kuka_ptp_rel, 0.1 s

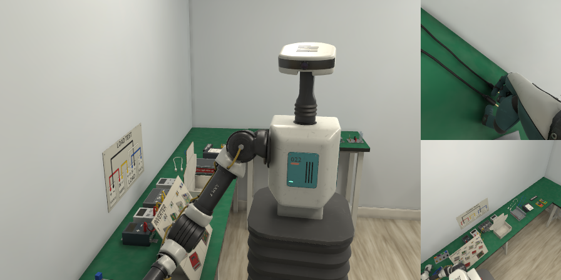R joints 15 30 51 -14 -80 93, 321 -620 5, -19 -6 -98, -22 -97 10, 11, tips 17 29 107, 17 66 108, 6 44 74, -10 40 66, -21 39 60. Torso joints 451. Base. Camera 1157 -18 920, -93 -22 -30, -23 97 -1

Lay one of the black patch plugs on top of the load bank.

PTP_REL {A1 0.16, A2 -0.08, A3 -0.41, A4 -0.13, A5 0.26, A6 0.06}
GRIP(11.3)
